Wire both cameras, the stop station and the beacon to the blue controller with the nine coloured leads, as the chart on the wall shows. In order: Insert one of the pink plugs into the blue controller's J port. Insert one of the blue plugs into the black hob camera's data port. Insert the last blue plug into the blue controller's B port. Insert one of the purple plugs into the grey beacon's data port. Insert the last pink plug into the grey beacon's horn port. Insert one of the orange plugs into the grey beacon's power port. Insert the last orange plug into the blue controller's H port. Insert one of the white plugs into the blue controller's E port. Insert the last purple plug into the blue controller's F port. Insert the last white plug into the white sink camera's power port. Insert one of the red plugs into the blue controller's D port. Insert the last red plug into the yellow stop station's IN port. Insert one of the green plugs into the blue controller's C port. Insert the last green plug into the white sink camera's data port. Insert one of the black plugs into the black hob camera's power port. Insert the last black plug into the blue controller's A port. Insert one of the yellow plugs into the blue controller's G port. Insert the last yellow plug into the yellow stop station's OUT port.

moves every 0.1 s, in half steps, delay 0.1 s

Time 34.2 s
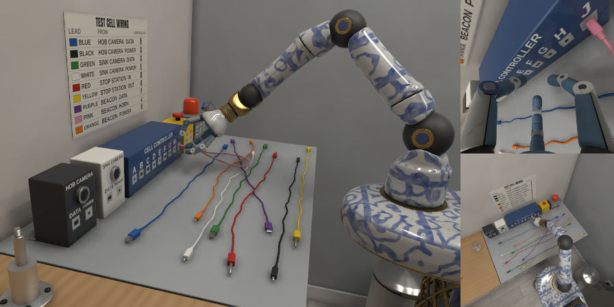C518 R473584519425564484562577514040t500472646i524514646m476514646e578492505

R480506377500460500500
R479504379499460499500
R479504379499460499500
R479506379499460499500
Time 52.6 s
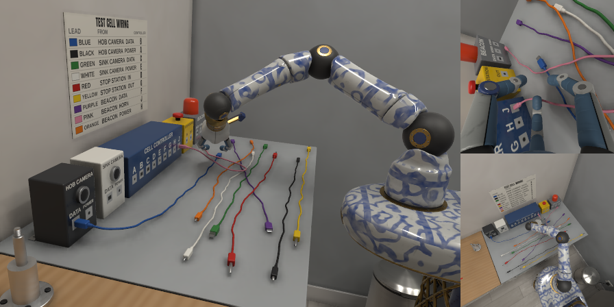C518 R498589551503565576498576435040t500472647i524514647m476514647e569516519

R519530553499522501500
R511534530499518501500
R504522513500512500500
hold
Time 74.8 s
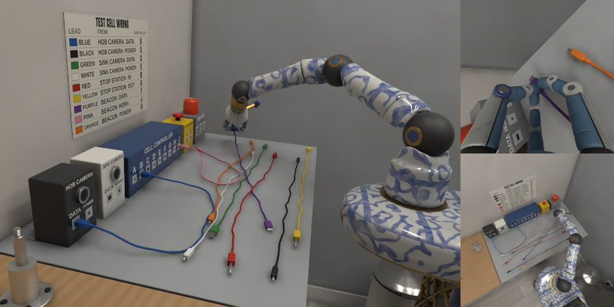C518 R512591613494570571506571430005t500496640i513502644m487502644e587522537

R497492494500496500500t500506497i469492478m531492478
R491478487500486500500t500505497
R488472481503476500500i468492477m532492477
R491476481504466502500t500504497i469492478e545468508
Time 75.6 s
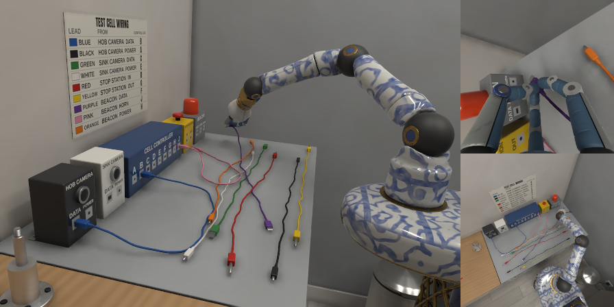C518 R509585607467567566531574440005t500495640i513502644m487502644e601512539

R496500487504452504500t500504498i468492477m532493477
R493502490504452504500t500503499i469493478
R492504491503452503500i468493478e542514519
R488506492501452504500i468493477
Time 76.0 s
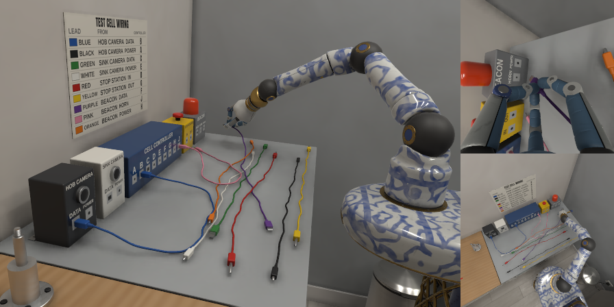C518 R507586604445565553548576457005t500495641i513502644m487502644e610512542

R482508492503452506500t500502499i468493478m532493478
R475510493503454506500i469494478m531494478
R470514497503460506500t500501500i469494479
R465520500501468507500
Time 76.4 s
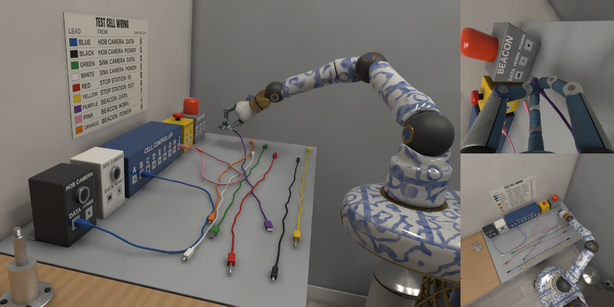C518 R503587602431563535557578474005t500495641i513502644m487502644e616522547

R462524500500476506500i468493478m532493477
R462524500500484503500t500501500i469494478m532494478
R473518500501492501500
R487508498t500500501i469494479m531495479
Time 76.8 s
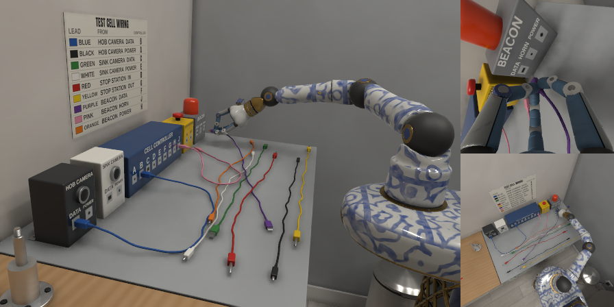C518 R495592601424561522559579485005t500495641i513502644m487502644e614541552

R497502500t500499501i469495479
hold
Rt500499501i470495480
Rt500498501
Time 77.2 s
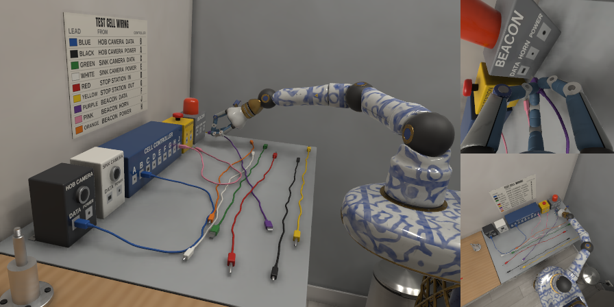C518 R493593601423561521559580486006t500494641i513502644m487502644e613543551

R494500500t500498502m530496480
R483502499500498500500
R472504499501498499500i469495479m531495478
R469506499t500499501m531495479
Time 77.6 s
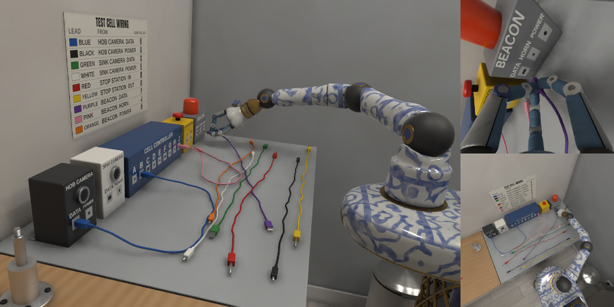C518 R491593601423561521559580487006t500494642i513502644m487502644e609544551

R472506499501500499500t500498501i470496480m530496480
R479502500t500497501i471496481
R486500502i471497482m529497481
R490500504i471496481
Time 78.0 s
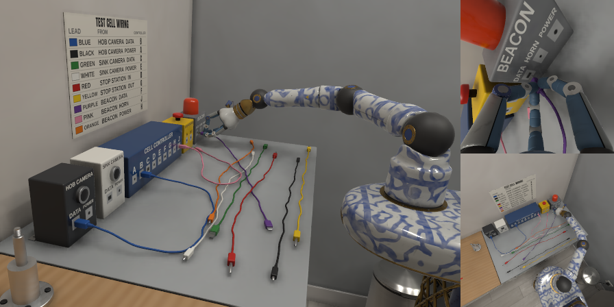C518 R486594601424561521560579487007t500493642i513502644m487502644e604546550

R490500501t500501500i468494477m533495477
R490500501t500503499i466493474m535493473
R491500502t500504499i465492474
Ri467493476m534494475
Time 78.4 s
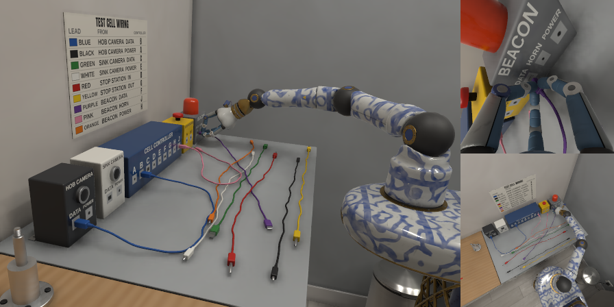C518 R484595602424561521560579487007t500492643i513502644m487502644e601547549

Ri467494476m534494476
Rt500502499i468494477m533494477
Rt500501499i468495478
R493500501t500499500i469495479m532495479
R491500502
R490500501t500501500m533495478
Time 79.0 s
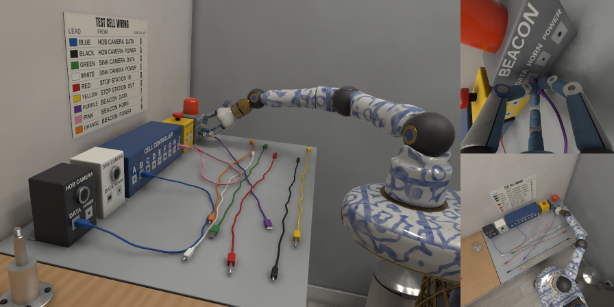C518 R484595602424561521560579487007t500492642i513503644m486503644e601547549

R490500501t500502499i467493476m534493476
Rt500503499m535493475
hold
Rt500501499
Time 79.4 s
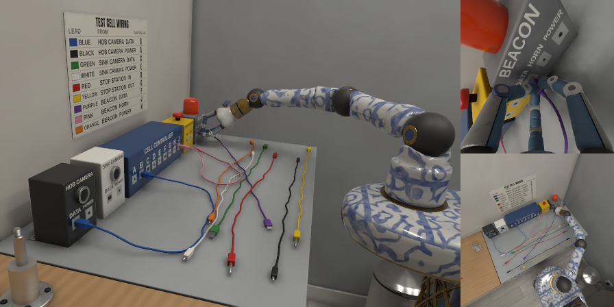C518 R483594602424561521560579487007t500493642i513503644m487503644e601547549

R491500502t500501500m534493476
R489500502t499500500i468494477m533494476
R487500504i467494477m534493476
R486500505
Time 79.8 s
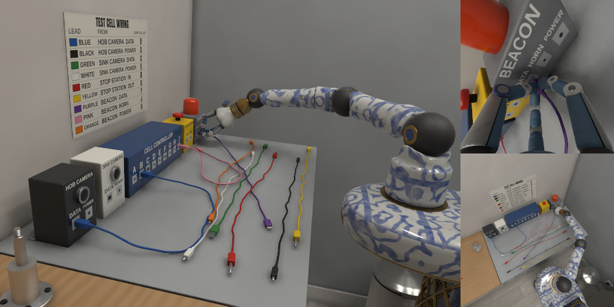C518 R483594602424561521560579487007t500493642i513503644m486503644e600547549

R484500504t500501500i467493476
R483504502501500501500t500514490i472487480m529487480
R481506503i472487479m530487479
R481504503t500512491
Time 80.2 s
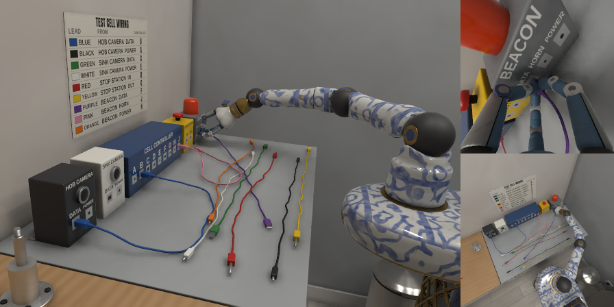C518 R482594603424561521560579488005t500496640i512503644m486503644e599548548

R484504504i471488478
Rt500513491i469486476m533486476
Rt500513490i468485474m534485474
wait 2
R496502501
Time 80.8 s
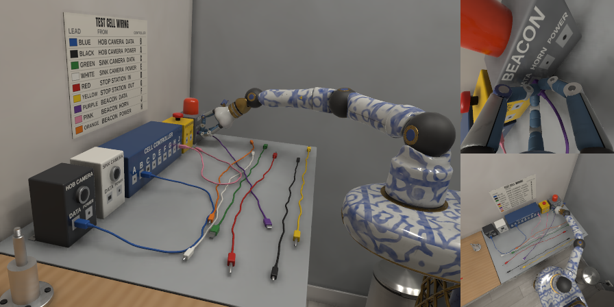C518 R481594603424561521560579488004t500497639i512503643m486503644e598548548

R503500500t500510493i475488482m527488482
R503500500t500503498i491496495m510496495
Rt500499500i500501500m500501500
Rt500499500i501501500m499501500
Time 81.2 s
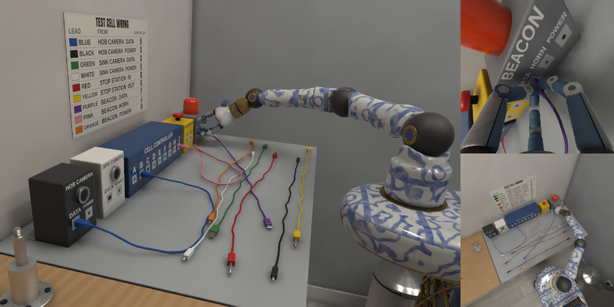C518 R482594603424561521560579488008t500496639i514504644m483503644e600547548

Rt500498500i501501500m499502500
hold
R500500500
R504496499i500501499
R509488498t500498500i501502499m499502499
R519482497t500489504i505506501m496506501
R527478494t500486505i506507502m494509501
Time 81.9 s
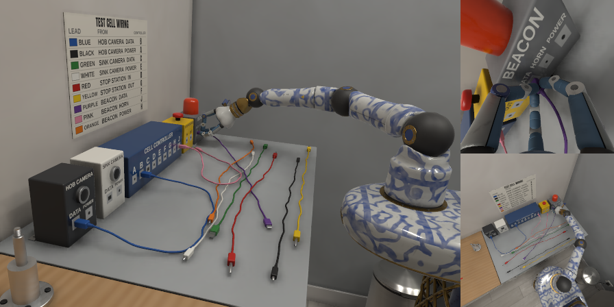C518 R483592602424561521560579488011t500494639i515505643m482505644e602545549

R531476493t500486506i506506503m496507502
R530478491t500490504
R519486494m500501501
Rt500497501i501501501
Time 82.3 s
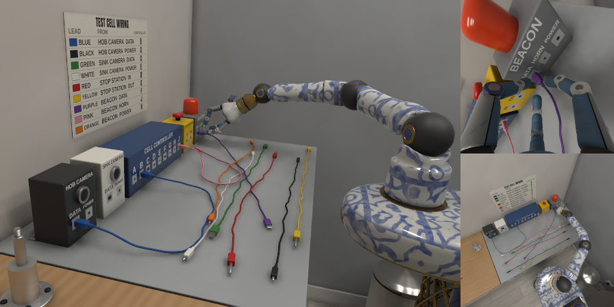C518 R490588601424561522560579488032t500478646i521511646m478512646e610540551

hold
Rt500499500
R500498497t500496500i502502500m498501500
R500488479499506499500
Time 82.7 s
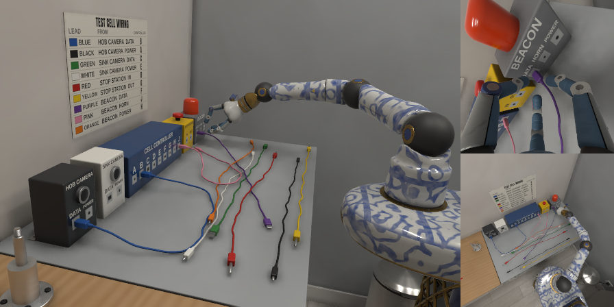C518 R490588601424561521560579488034t500476646i522512647m478512646e610540551

R499480455499514496500
R500482438499520496500i502501500e486384467
R500492432497524497500e463364442
R502496431497528497500i501500500e450374427
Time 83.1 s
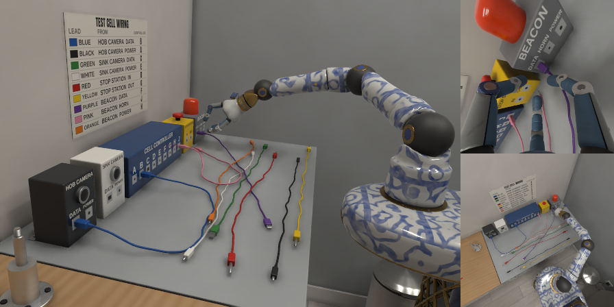C518 R490585593427562528560578482039t500472646i524514647m476513646e609525547

R495496426496532496500e452418438
R484496420493536495500
R477496418494540497500
R464496416497542497500
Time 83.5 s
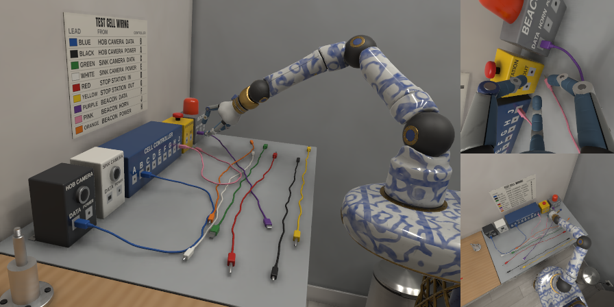C518 R488584577436564541555577467040t500472646i524514647m476513646e599506535

R454498417497540497500
R462504432494532497500
R478508449496522498500
R490504474
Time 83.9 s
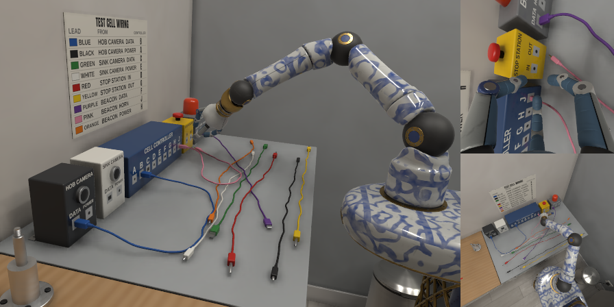C518 R481584561449566555545575451040t500472646i524514647m476513646e585506526

hold
hold
hold
B500499500
B501491500
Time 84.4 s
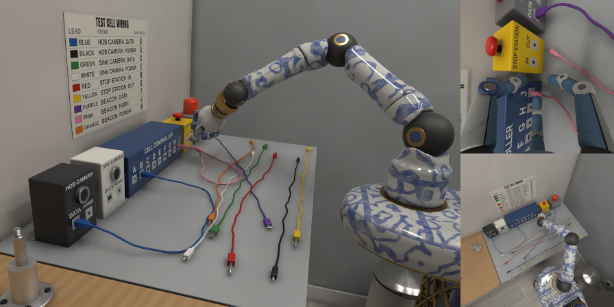C518 R479584558452567557543575449040t500472646i524514647m476513646e582506525

R500500500 B501478499
B500466499
B500461499
B500462499
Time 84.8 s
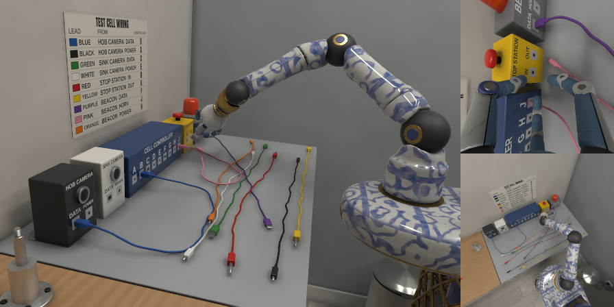C518 R482584569452567557543574449040t500472646i524514647m476513646e586506537

B500469499
B500481500
hold
hold
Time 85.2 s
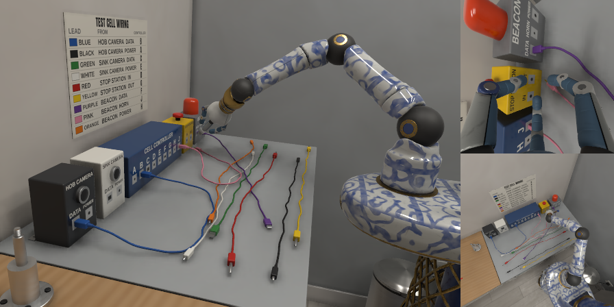C518 R485584580452567557543574449040t500472646i524514647m476513646e588506546

hold
hold
hold
hold
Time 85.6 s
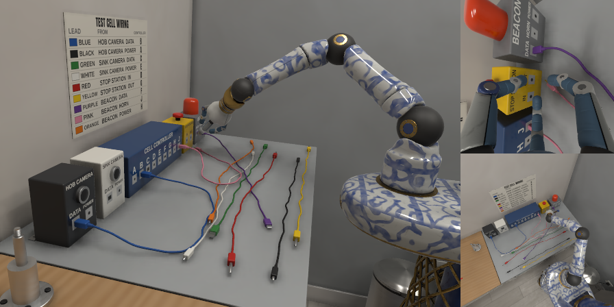C518 R485584580452567557543574449040t500472646i524514647m476513646e588506546

hold
hold
R500514500
R499528499
R499538499
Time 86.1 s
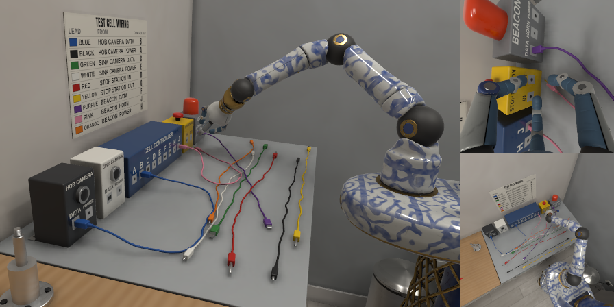C518 R485585579452567557543574449040t500472646i524514647m476513646e588507546

R500542497
R501536499
R501528499
R500514500
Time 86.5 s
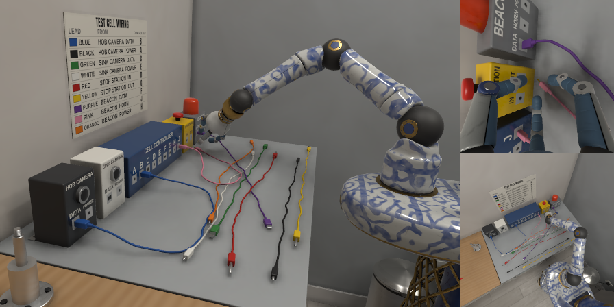C518 R485594579452567557543574449040t500472646i524514647m476513646e585511547

R500504500
hold
hold
R500500500
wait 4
R487514498500496500500t500504500i495497500m504498500
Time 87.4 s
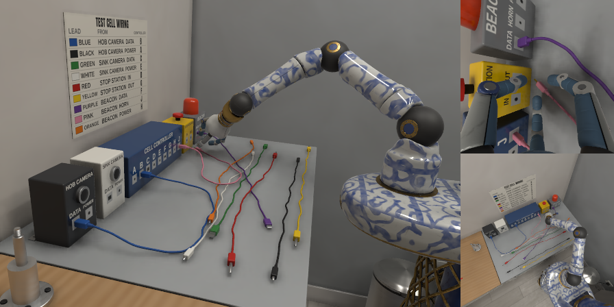C518 R485596579452567557543574449040t500472646i524514647m476513646e584512547

R476526497500492500500
R477528499500492500500t500504501
R490524498t500504500i496498499m504498500
R497520500500498500500t500503499i495498498m503498499
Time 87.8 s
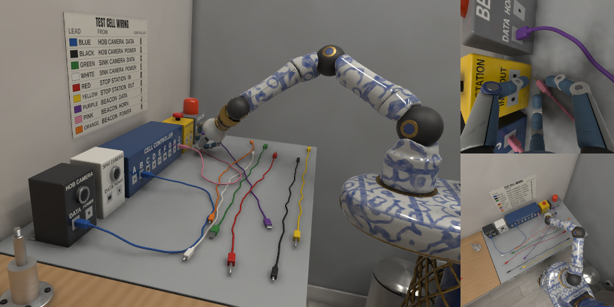C518 R481601579450567555545574451031t500476647i520511647m480512646e582517548

R500518500t500512495i484491492m515491493
R500512500t500502500i499500500m501500500
Rt500508497i491496496m510496496
Rt500512494i485493491m515494491
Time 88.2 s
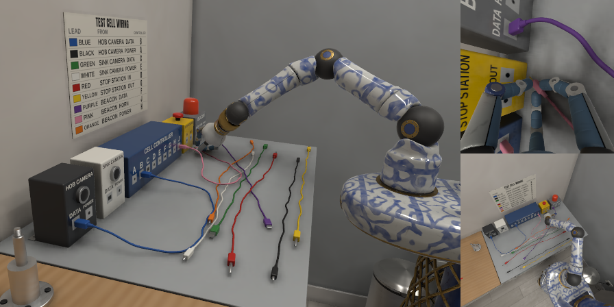C518 R481603579450567555546574451014t500483645i512505643m487505643e581518548

Rt500499502i505505504m495505504
Rt500495503i502504503m498504503
R500500500t500499501i493499497m508499497
Rt500497502i503504503m498504503
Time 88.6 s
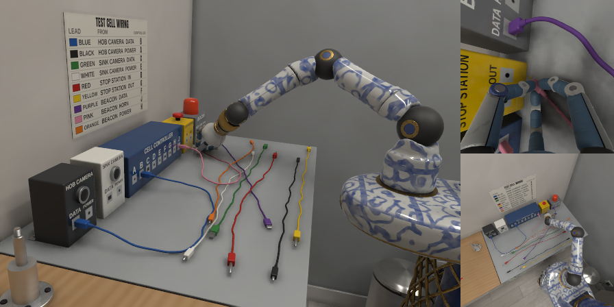C518 R481603579450567555545574451014t500485645i513505644m486505645e581518548

Ri503505503m498505503
Ri505507504m496507504
R500506500t500500501i503506503
R500508500t500503499i498502500m502502500
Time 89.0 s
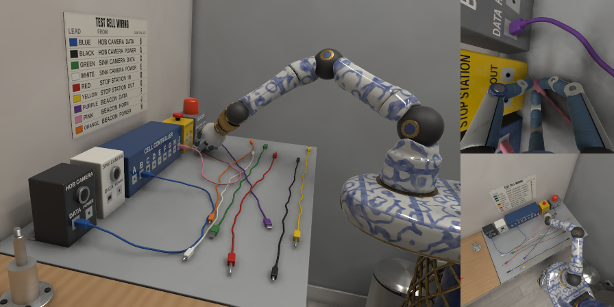C518 R481603579450567555545574451014t500483647i513505645m487505645e581518548

Rt500507497i493499497m507499497
R500510500t500501500i501504502m499504502
Rt500498501m499506502
Ri502507503m498507503
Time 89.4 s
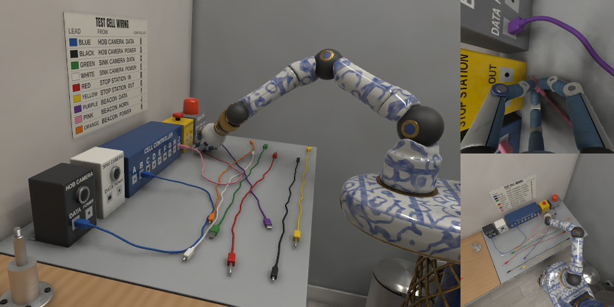C518 R481604578450567555545574451011t500486646i512503645m488503645e581519548

Rt500501501
R501510501t500503499i497503500m503503500
Rt500513494i486496493m514496493
Rt500522487i474489482m526489482
R499506501t500527481i466486471m534486471
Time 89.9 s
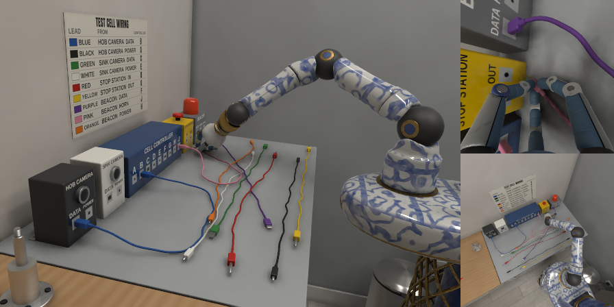C518 R481604578450567555545574451007t500489645i511502644m488502644e581519548

R499502501t500525482i468486472m533486472
R500498500
R500494500t500521485
R501490499t500519487i467486472m533487472
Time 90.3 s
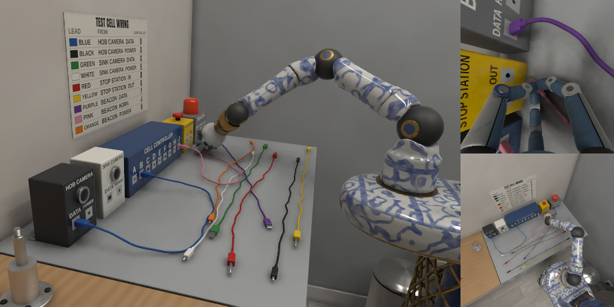C518 R481603579450567555545575451003t500494642i510501644m489501644e581518548

R501482499t500517489
R503474500m534486471
R510468499
R519462497i467487471m534487471
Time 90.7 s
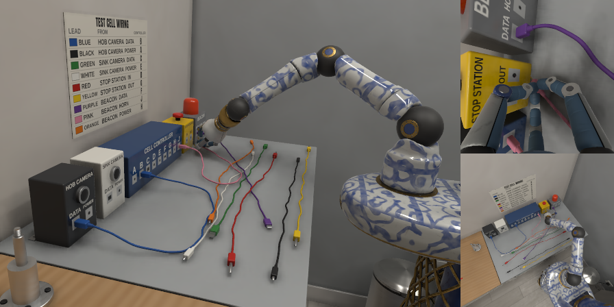C518 R482598578450567555545574451002t500494642i510502644m489502644e583514547

R520462495e523472501
R516468496
R510482499
Rt500516490i466487471m535487470
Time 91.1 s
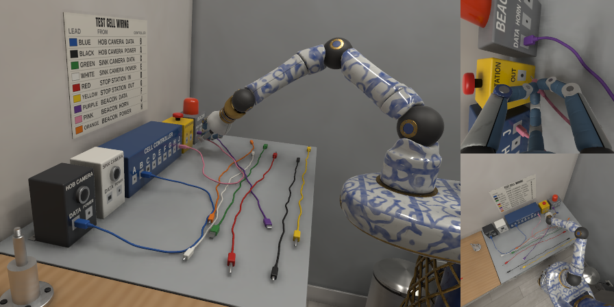C518 R485592578450567555545574451002t500495642i510502644m489502644e587510547

hold
hold
R511486515501496501500t500515490i465487470m535487469
R523472531501490501500
R546470545503480503500
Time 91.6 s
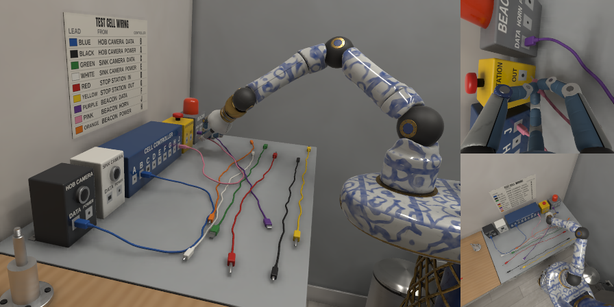C518 R487590580448566554546575452002t500495642i510502644m489502644e591507548

R565478554504470504500
R576488563504462507500
R572498570504458510500t500514491i465488469m536488468
R542508578504456510500
